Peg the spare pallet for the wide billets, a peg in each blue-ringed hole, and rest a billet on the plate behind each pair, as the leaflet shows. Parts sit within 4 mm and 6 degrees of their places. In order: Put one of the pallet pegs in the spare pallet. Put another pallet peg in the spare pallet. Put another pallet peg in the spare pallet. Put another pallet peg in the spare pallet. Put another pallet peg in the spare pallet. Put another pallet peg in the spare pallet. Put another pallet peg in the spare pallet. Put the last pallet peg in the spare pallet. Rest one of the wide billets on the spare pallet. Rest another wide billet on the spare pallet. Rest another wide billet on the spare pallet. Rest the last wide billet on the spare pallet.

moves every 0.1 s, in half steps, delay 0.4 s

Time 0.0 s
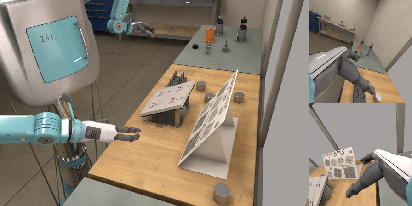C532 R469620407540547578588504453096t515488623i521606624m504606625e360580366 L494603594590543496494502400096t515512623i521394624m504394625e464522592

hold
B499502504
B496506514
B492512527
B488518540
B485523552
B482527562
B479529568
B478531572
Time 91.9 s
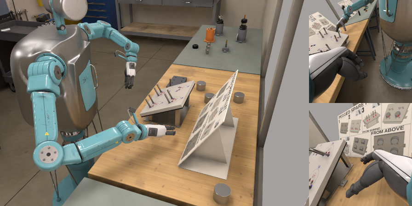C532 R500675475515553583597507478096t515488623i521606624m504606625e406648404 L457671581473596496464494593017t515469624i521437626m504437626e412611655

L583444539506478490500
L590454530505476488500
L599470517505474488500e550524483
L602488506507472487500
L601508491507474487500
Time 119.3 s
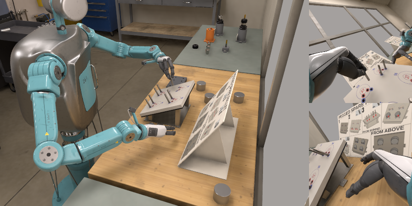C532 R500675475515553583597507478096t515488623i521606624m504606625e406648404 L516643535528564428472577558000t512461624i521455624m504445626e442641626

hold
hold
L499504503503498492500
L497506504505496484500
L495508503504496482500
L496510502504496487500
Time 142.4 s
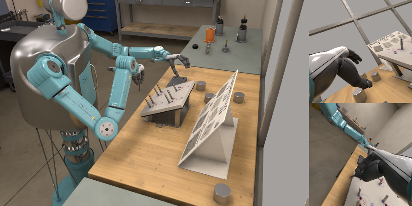C532 R479641531503598522547479586000t516541624i521552625m505558626e454645451 L535655583542563435443575535072t515497624i521410626m504410625e432643632

R555490528489530479500
R549500526490528476500
R546512524492528475500
R545518522491526473500
R546528519491524473500e501490529
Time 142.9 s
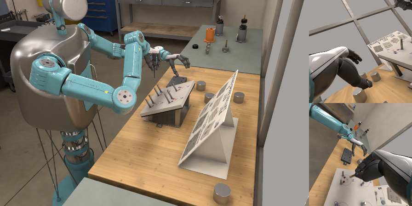C532 R497629540514599507569486571000t516541624i521552625m505558626e466624460 L535655583542563435443575535072t515497624i521410626m504410625e432643632

R547536517492522475500e504480521
R543546509493518481500e505474511
R538550503495512487500e505476502
R528548497e505484493
R520540494e502498490
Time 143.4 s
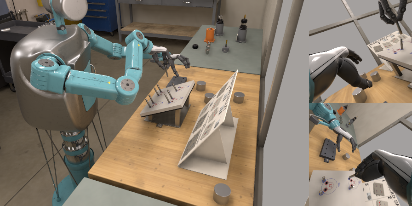C532 R511633545535593491580475554000t516541624i521552625m505558626e467620468 L535655583542563435443574535072t515497624i521410626m504410625e432643632

R509522495500500500500
R502508499
R500502500
hold
hold
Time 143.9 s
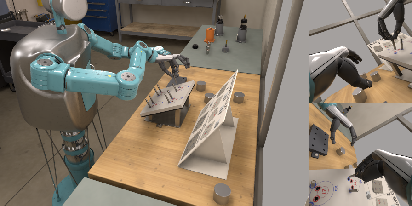C532 R519645545542590486582470549000t516541624i521552625m505558626e468617468 L535655583542563435443575535072t515497624i521410626m504410625e432643632

hold
R499502498496500493500
R500506496492502484500
R500510496490502485500
R499510498492500488500
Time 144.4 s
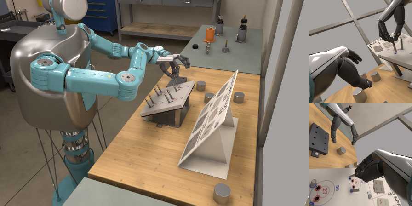C532 R519645545542590485582470549000t516541624i521552625m505558626e468617468 L535655583542563435443575535072t515497624i521410626m504410625e432643632

R500506500496500493500
R500502500498500496500
hold
hold
hold
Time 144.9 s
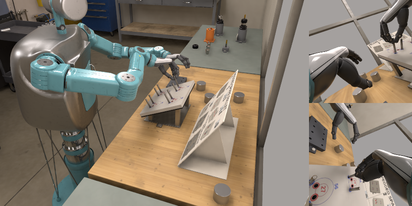C532 R519647544551583479579464550000t516541624i521552625m505558626e467618468 L535655583542563435443575535072t515497624i521410626m504410625e432643632

R500502500
R502506499
R504508498
R504508498
R506510499
